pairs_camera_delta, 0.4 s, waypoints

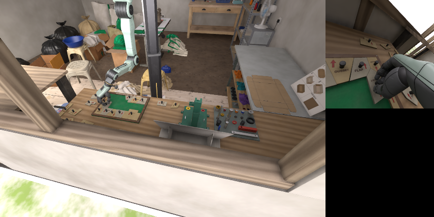R -488 -48 1277, 3 72 69, -88 35 -32, 13, tips 19 39 149, 31 72 150, 8 71 149, -13 51 69. Base. Camera 886, -2 -71 -70

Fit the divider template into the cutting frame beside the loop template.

position x=+0 y=-6 z=-6 grip=+7 thumb thumb_x=+0 thumb_y=-4 thumb_z=+0 index index_x=-1 index_y=+5 index_z=+0 middle middle_x=+0 middle_y=+6 middle_z=+0 ring ring_x=+0 ring_y=-3 ring_z=+8 | base forward=+0 left=+0 turn_left=+0.0
